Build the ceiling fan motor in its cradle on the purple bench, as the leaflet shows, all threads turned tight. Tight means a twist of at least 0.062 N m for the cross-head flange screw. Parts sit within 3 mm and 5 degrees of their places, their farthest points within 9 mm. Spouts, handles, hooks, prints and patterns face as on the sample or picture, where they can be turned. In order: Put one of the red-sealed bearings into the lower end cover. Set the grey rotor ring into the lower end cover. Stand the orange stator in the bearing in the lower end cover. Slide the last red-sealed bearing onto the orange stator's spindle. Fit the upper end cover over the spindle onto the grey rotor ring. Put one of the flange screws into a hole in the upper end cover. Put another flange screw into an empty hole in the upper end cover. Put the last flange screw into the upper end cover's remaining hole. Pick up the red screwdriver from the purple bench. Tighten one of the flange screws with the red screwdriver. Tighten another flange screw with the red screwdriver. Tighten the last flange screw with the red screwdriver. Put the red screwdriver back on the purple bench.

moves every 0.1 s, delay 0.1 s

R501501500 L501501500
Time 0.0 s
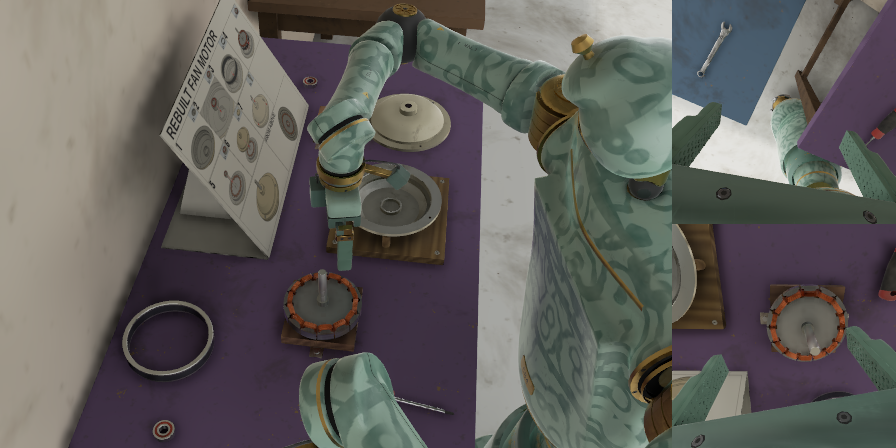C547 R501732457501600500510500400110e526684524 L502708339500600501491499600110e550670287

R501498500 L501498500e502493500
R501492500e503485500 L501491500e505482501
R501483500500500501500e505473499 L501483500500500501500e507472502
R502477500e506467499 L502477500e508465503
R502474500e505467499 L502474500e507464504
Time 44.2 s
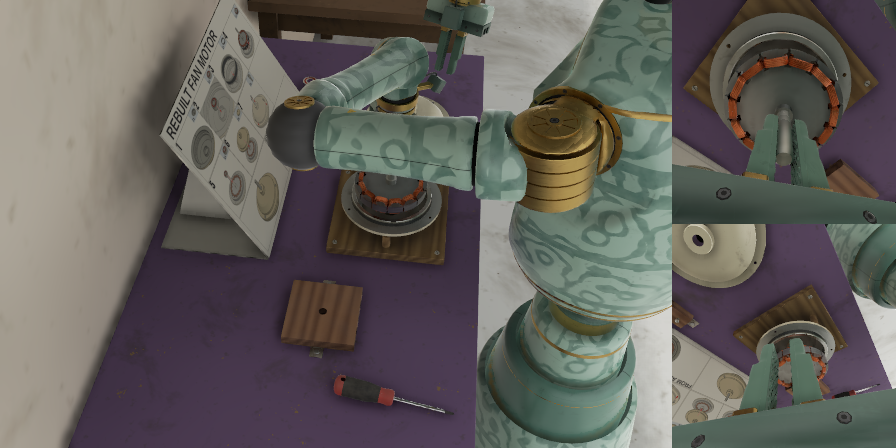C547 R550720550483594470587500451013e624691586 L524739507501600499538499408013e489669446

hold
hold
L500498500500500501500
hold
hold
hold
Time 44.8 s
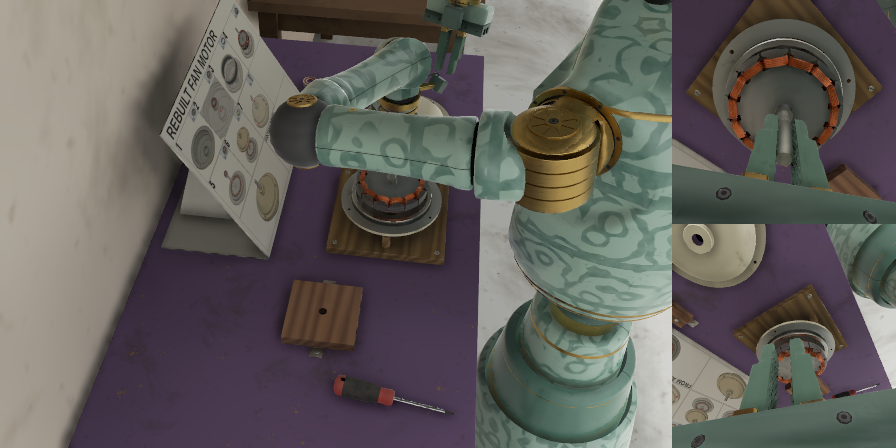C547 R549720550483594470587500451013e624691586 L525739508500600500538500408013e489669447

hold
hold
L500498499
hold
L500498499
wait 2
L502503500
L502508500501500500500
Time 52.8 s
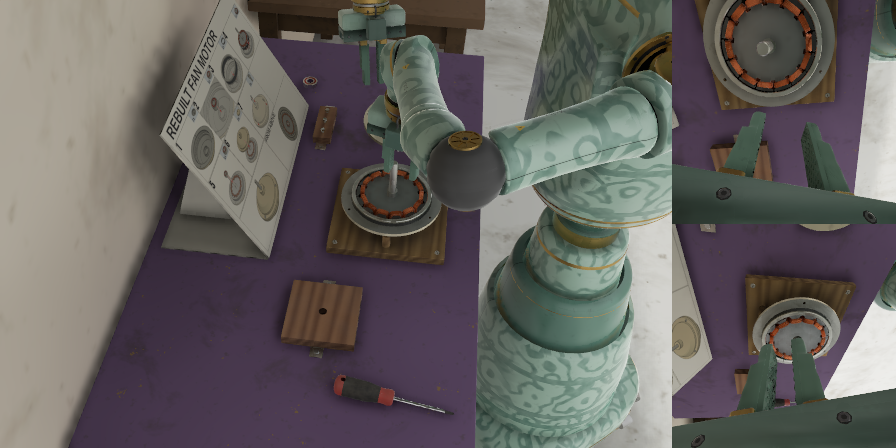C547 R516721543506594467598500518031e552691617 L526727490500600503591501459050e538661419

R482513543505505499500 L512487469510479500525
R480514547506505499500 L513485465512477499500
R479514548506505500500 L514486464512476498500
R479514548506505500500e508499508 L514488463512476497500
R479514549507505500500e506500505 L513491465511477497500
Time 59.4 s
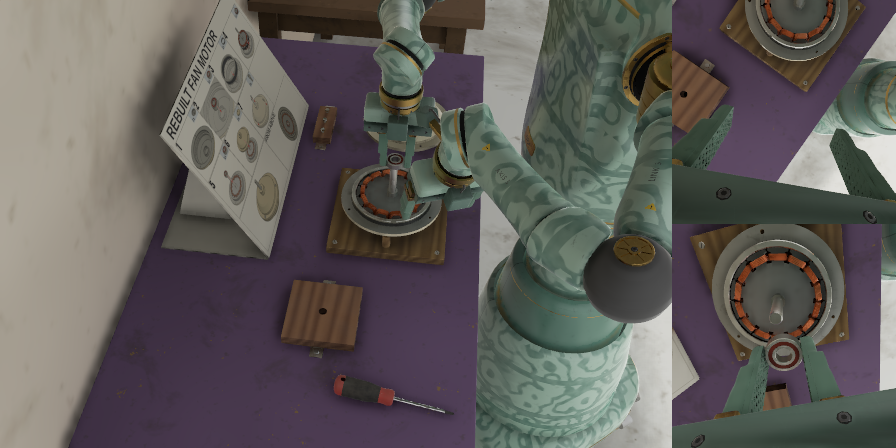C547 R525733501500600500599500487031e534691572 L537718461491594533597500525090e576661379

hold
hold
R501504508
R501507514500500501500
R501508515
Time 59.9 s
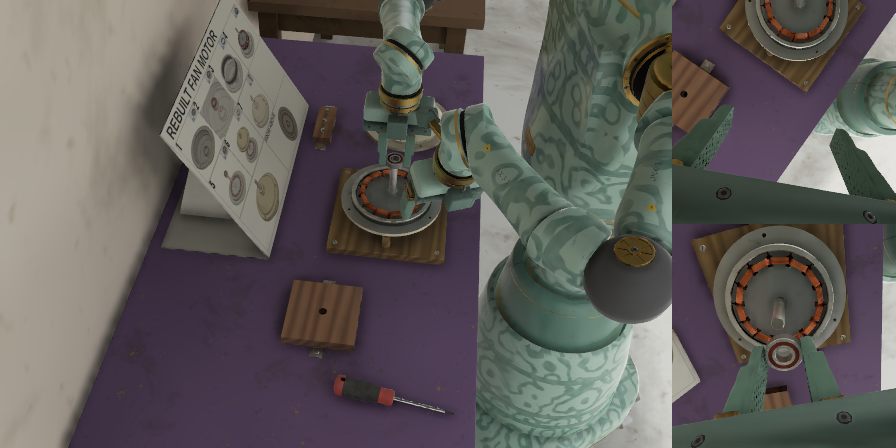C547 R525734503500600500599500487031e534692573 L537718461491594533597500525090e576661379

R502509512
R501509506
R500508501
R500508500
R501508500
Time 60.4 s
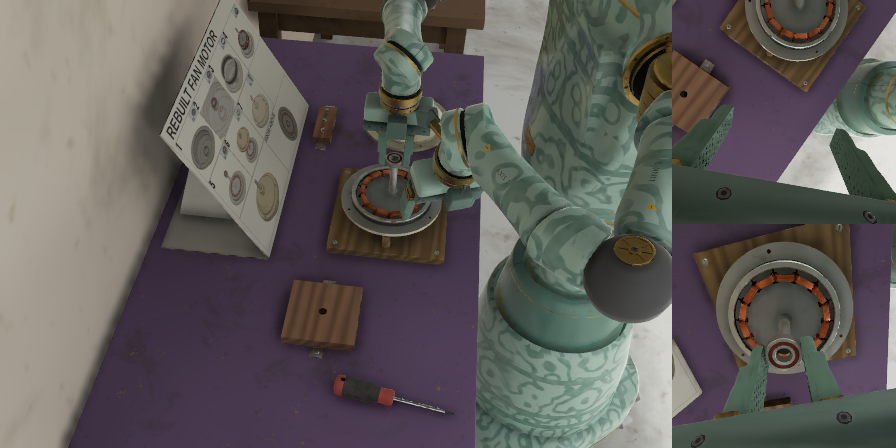C547 R525738507499600500599500487031e536695578 L537718461491594533597500525090e576661379

hold
R500502500
hold
hold
hold
R501511500e506509499
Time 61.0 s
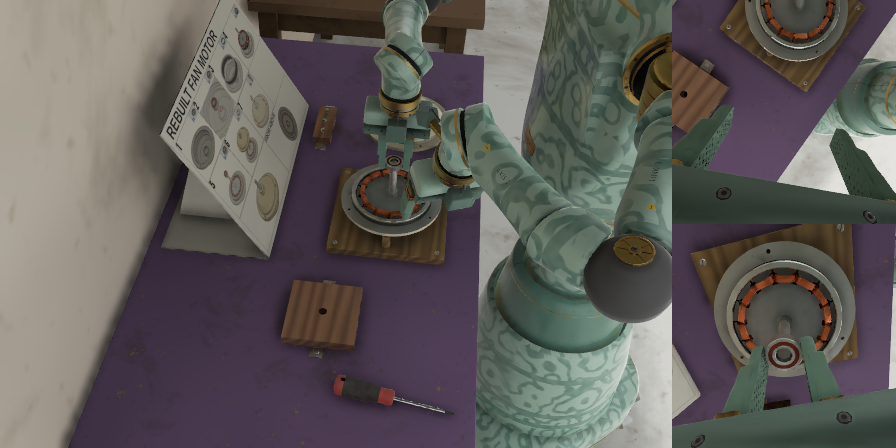C547 R525740507499600500599501487031e537696578 L537718461491594533597500525090e576661379

R500521500
R500527500
R500527500
R501522500
R501517500
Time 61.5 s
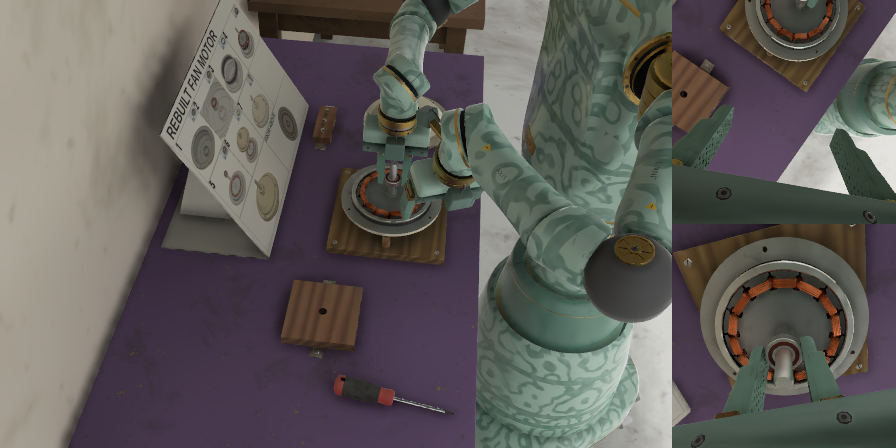C547 R525749507500600500599500487031e542703577 L537718461491594533597500525090e576660379

R500514500
R500515500
R500517500500500499500
R500517500
R500517500
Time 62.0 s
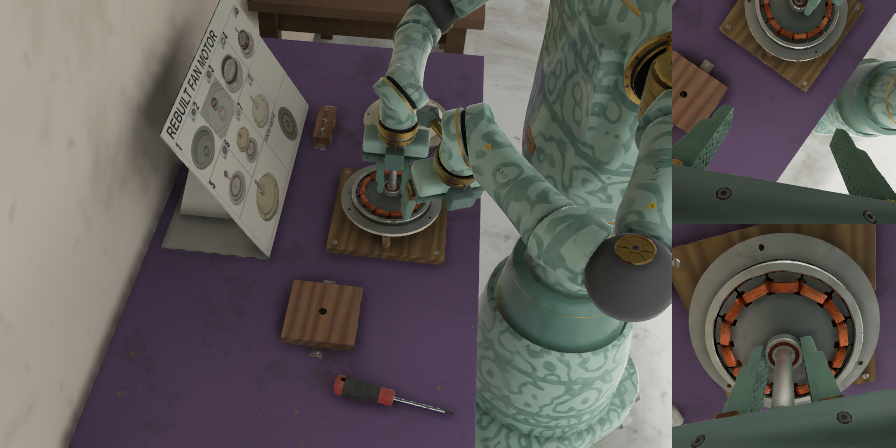C547 R525755507499600500599501487031e544706577 L537718461491594533597500525090e576660379

R500520501
R500520501e508511499
hold
hold
hold
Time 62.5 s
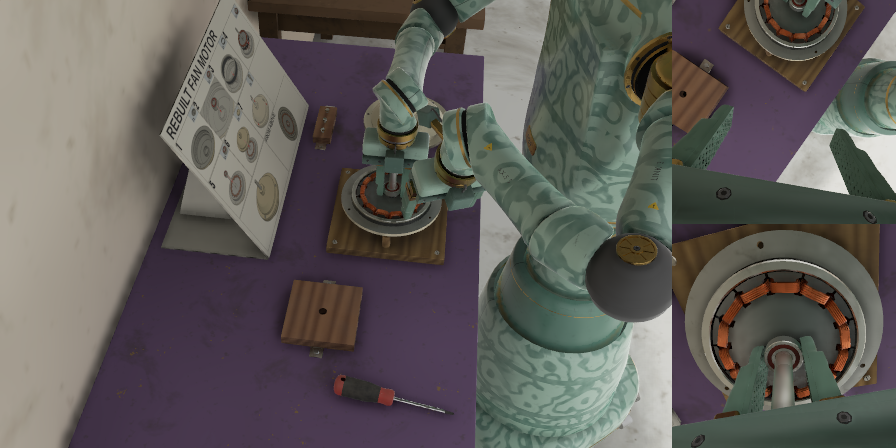C547 R525757507499600499599501488031e545708576 L537718461491594533597500525090e576661379

hold
R501509501
R501503501
R501502501
hold
hold
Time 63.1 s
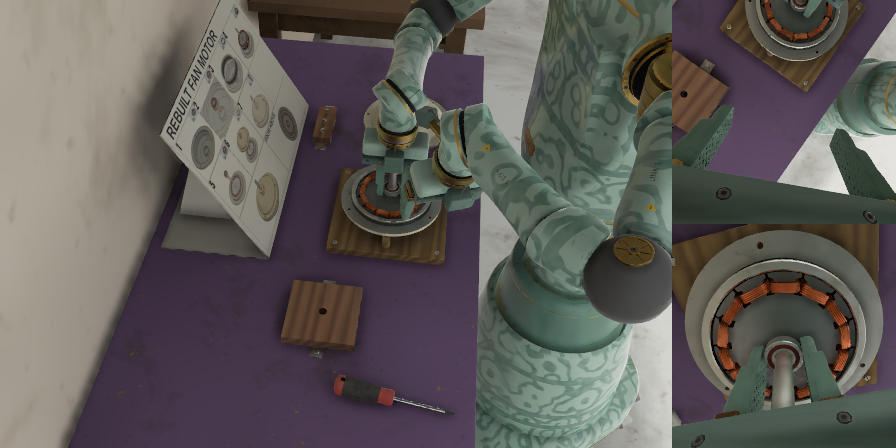C547 R525757507499600499599500487031e545708577 L537718461491594533597500525090e576661379

hold
hold
R500502501501500500540
R500502501501500500540
R500501501500500500529
hold
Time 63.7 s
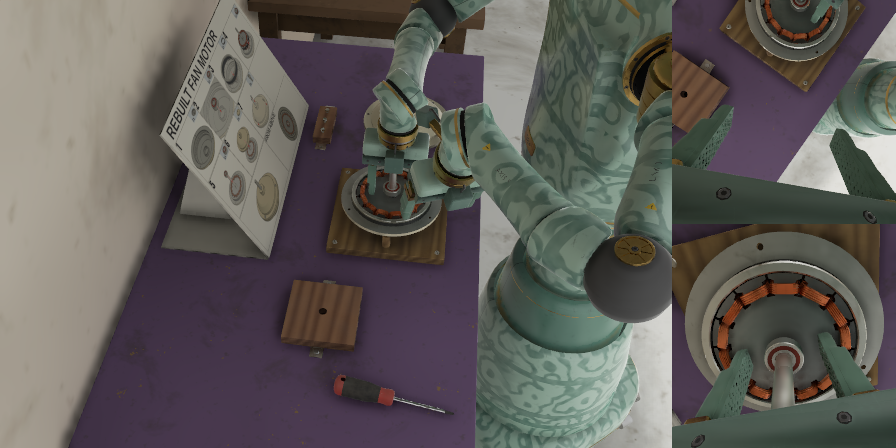C547 R525757507499600500599501487071e545708577 L537718461491594533597500525090e576661379

R501501500
hold
R500496500
R500487500
R500475500
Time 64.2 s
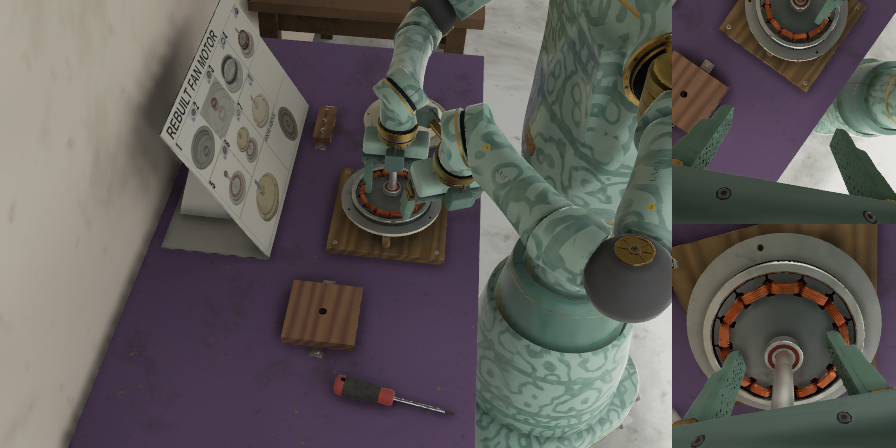C547 R525755507499600499599501487075e545707577 L537718461491594533597500525090e576661379

R501463500
R503463511
R506473529e494481528
R509485543e503489541
R510494549e510493546
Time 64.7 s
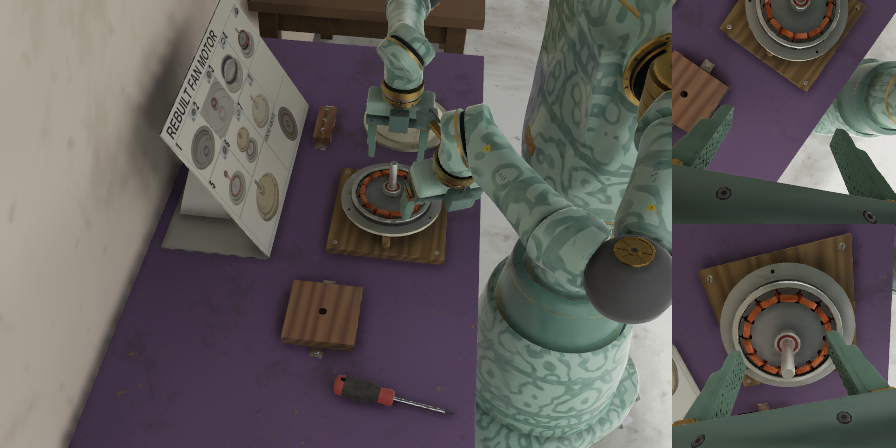C547 R527738515499600499599501487075e539697584 L537718461491594533597500525090e576660379

R510498552501500499500e516494549
R510500551e522495547
R510502551e527495547
R510503552e531494547
R510504552e534493544
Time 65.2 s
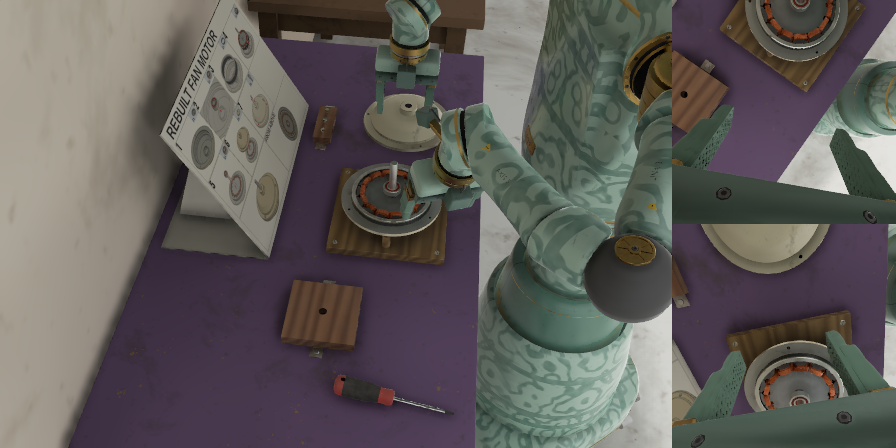C547 R531737543499600499599501487075e548694609 L537718461491594533597500525090e576660379

R511505552
R510506550
R510508550
R509510543
R506513531
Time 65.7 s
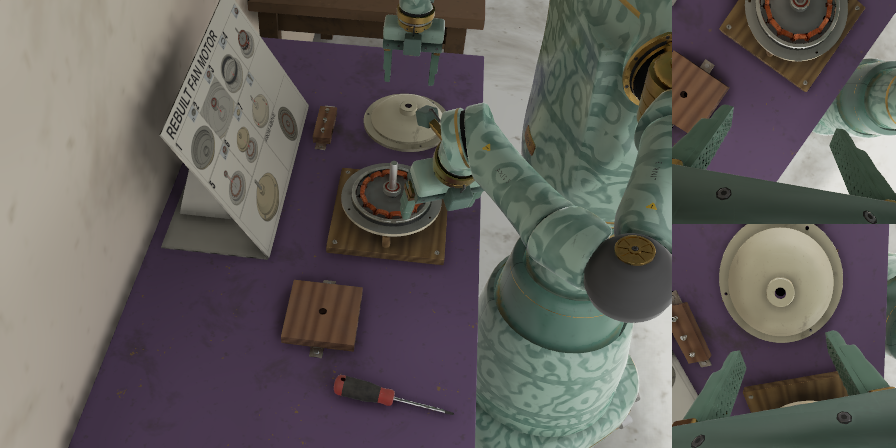C547 R536739570500600500599500487075e569689632 L537718461491594533597500525090e576660379

R503511518
R501506507
hold
hold
hold
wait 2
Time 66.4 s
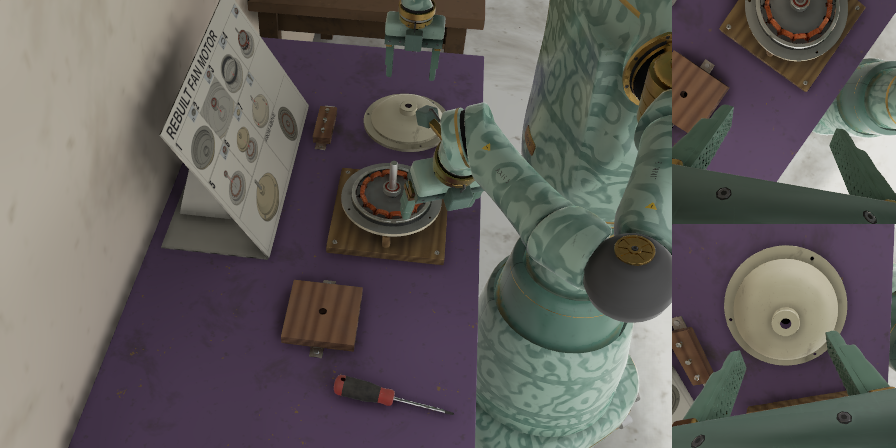C547 R537743577500600500599500487075e576685638 L537718461491594533597500525090e576660379

R501509499
R501519499
R500528499
R500532499
R501531499
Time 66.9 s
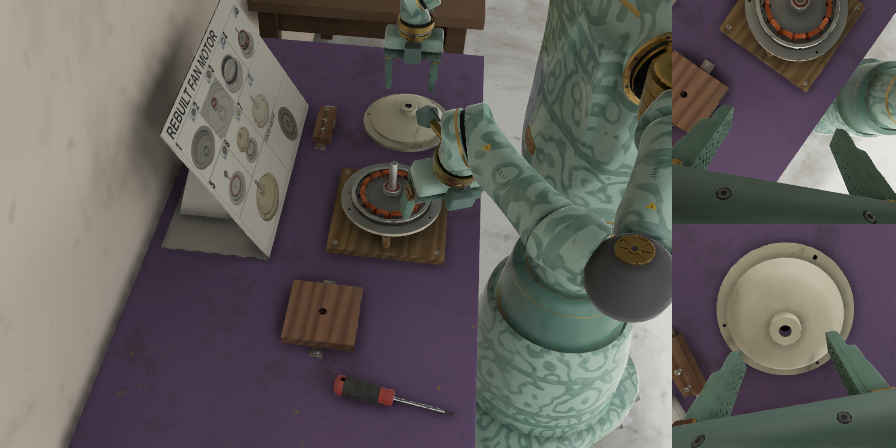C547 R537752577500600500599500487075e577689636 L537718461491594533597500525090e576660379

R501528499
R501522500
R500517500
R500510500
hold
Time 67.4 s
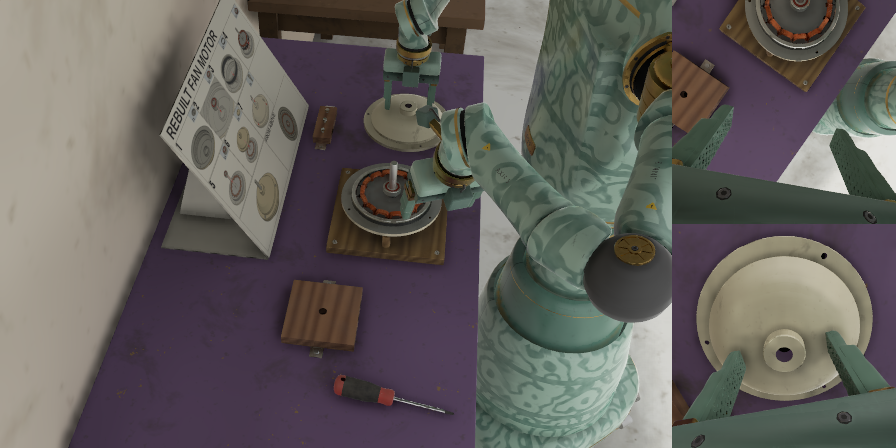C547 R538764576500600500599500487075e579695634 L537718461491594533597500525090e576660379

hold
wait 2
R500501500500500500460
R500501500500500500460
R500501500500500500460
R500501500500500500463
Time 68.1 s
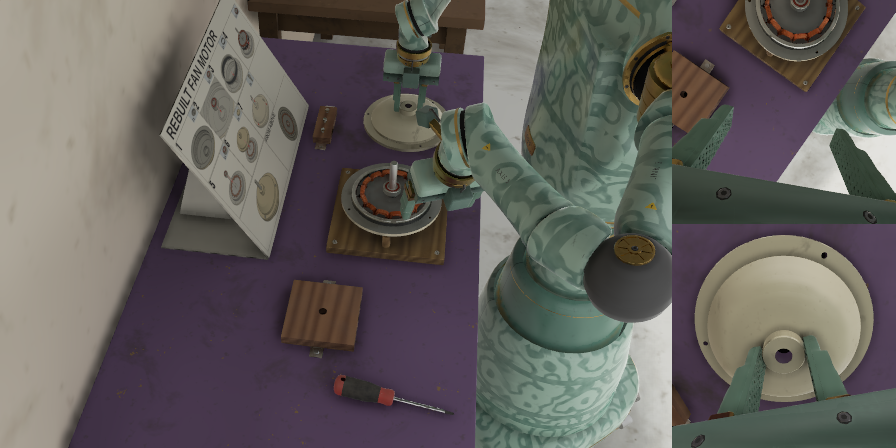C547 R538764576500600500599500487037e579695634 L537718461491594533597500525090e576660379

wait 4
R500490500500499500500
R500478499500497500500
R499464496500494500500
R499453493500492500500
R498450487500491500500
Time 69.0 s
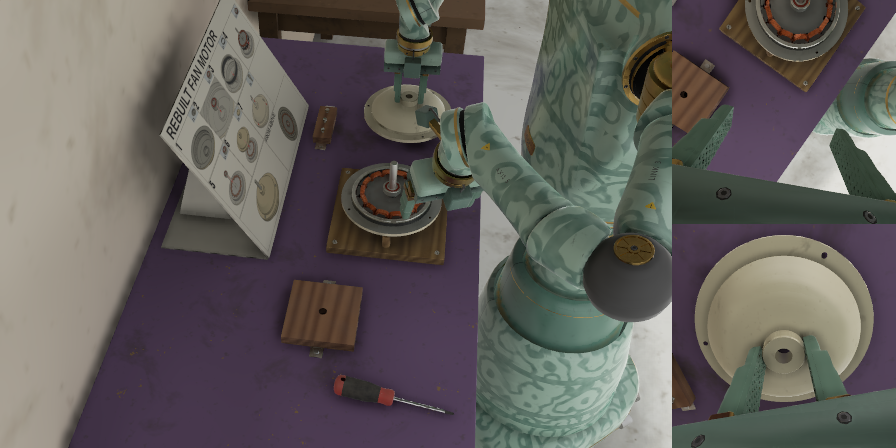C547 R537758576500600500600500491036e577691635 L537718461491594533597500525090e576660379

R497453481500490500500
R495458473500490501500
R493463466499490501500
R493470460499490500500
R492476455500490500500e455498465
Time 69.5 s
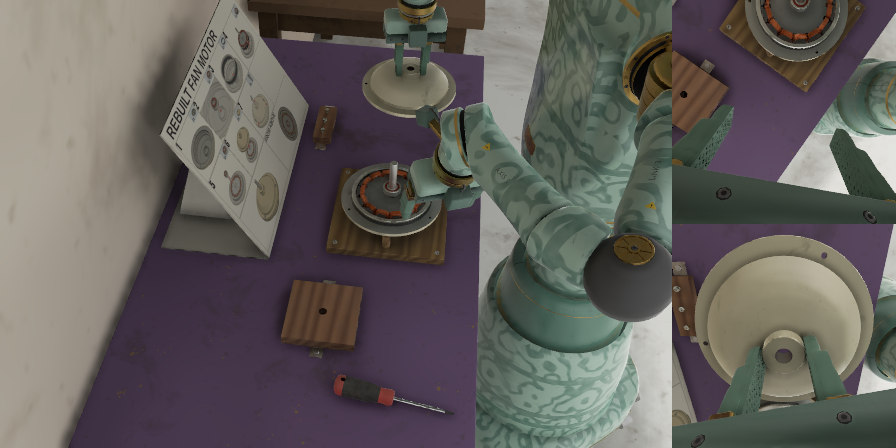C547 R535731564500600500600500510036e563686630 L537718461491594533597500525090e576660379

R491483453500490500500
R491488451500491500500
R491491450500491501500
R491494450499491501500e472500453
R491498450499490500500
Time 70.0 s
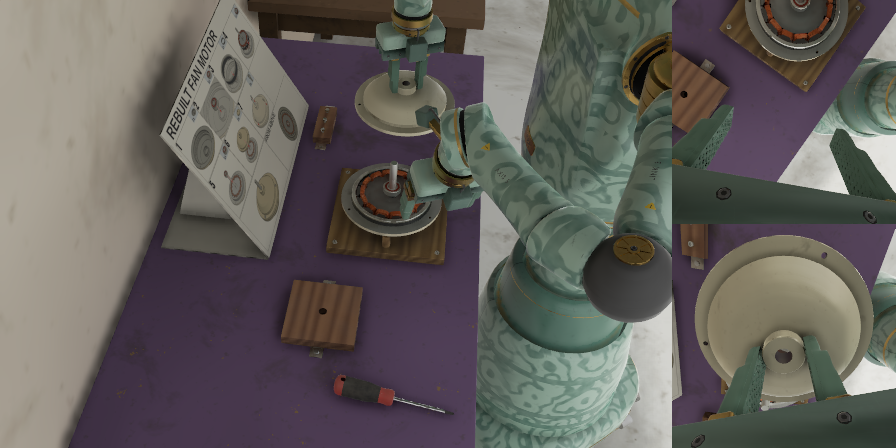C547 R531723538500600501596500528036e541684607 L537718461491594533597500525090e576660379

R491501450499490500500
R491506452499491501500
R492512456499492501500e495514456
R495517470500493500500
R497519484500495500500
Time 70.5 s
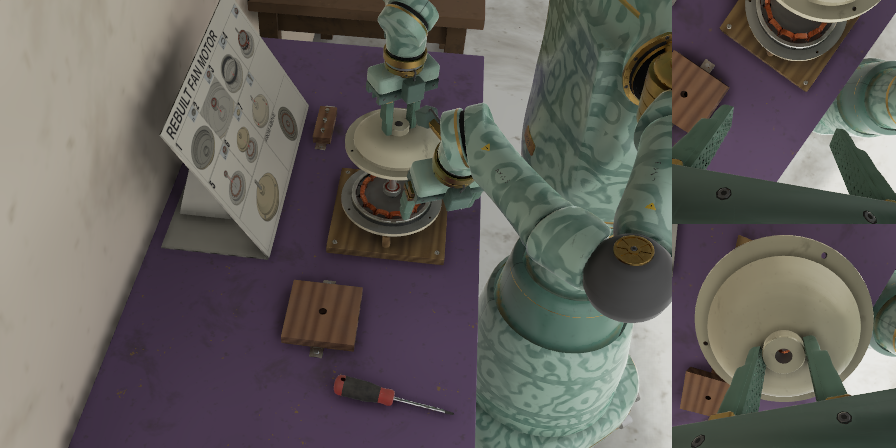C547 R526725512500600500590500544036e534688581 L537718461491594533597500525090e576660379

R499513494499497500500
hold
hold
hold
hold
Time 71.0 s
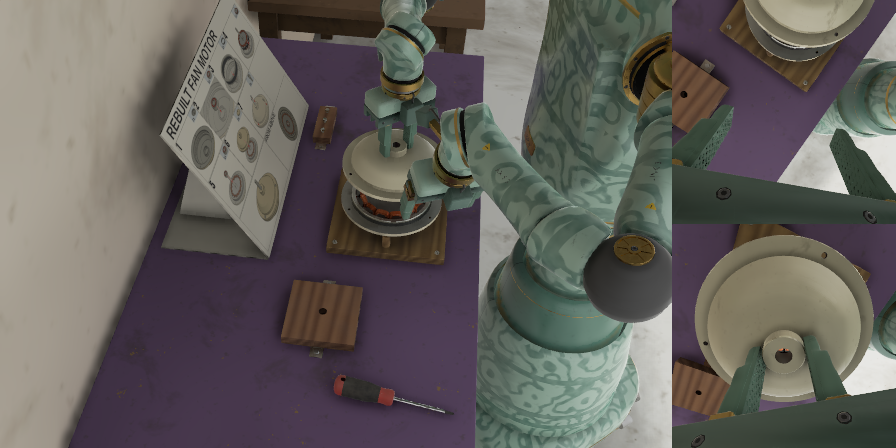C547 R526730507500600500587500549036e536693577 L537718461491594533597500525090e576660379

R499506500
R499512500
R500512500
R500509500
R500508500
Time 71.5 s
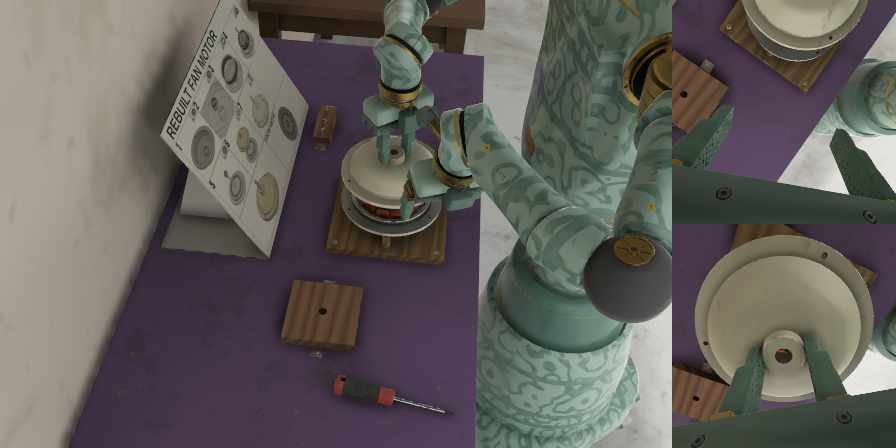C547 R525735507500600500587500549036e537697576 L537718461491594533597500525090e576661379

R500508500
R500511501
R500515501e508513499
R501516500
R501514500
